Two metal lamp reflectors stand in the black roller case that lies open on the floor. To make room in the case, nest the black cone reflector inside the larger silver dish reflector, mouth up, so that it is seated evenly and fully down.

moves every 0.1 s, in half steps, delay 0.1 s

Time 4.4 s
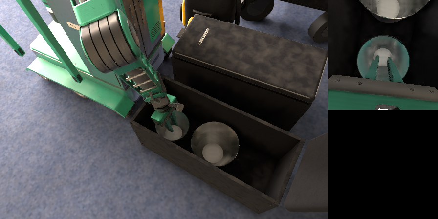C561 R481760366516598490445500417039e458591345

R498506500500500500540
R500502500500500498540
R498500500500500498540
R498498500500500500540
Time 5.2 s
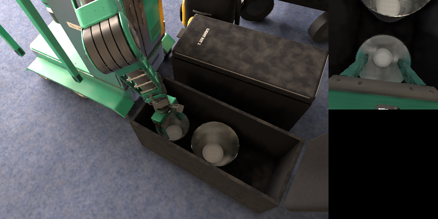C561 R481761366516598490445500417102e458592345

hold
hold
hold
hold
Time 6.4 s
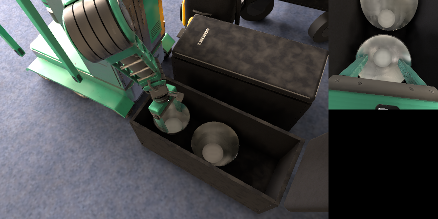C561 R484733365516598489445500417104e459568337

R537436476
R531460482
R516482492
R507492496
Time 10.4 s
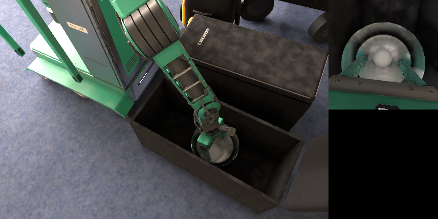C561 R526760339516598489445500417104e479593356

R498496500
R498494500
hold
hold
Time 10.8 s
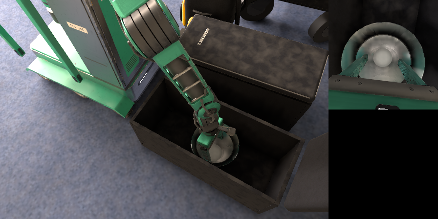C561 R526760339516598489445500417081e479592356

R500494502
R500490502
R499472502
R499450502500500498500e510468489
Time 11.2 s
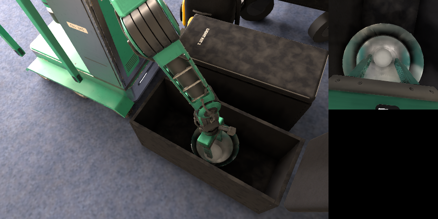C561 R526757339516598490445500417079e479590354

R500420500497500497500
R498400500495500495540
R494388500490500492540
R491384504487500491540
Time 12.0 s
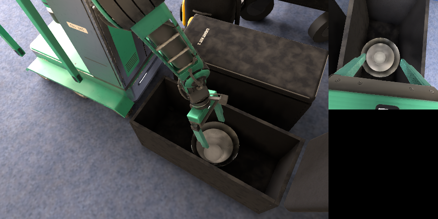C561 R521714341531590471444492418119e473552339

R464442521477500483500
R473464515484500487500
R485484508
R494494501497500497500
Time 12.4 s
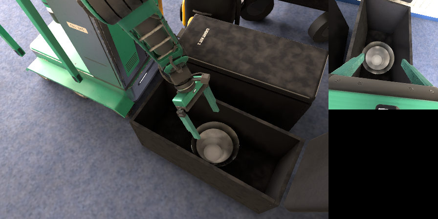C561 R516705344538583461442488419128e470550338

hold
hold
hold
hold
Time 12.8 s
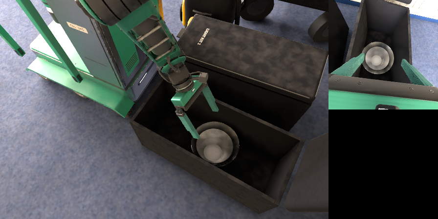C561 R516705344539583460442488419128e470551338

hold
hold
hold
hold
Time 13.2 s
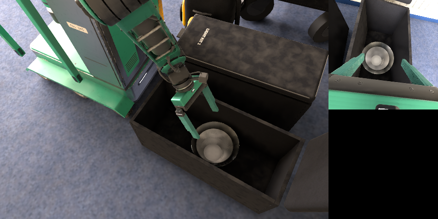C561 R516705344539583460442488419128e470551338

hold
hold
hold
hold
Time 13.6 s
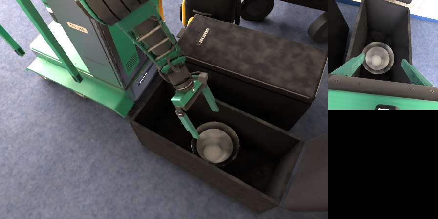C561 R516705344539583460442488419128e470551338

hold
hold
hold
hold
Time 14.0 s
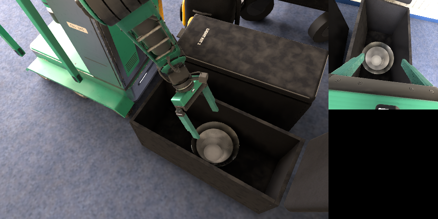C561 R516705344539583460442488419128e470551338

done
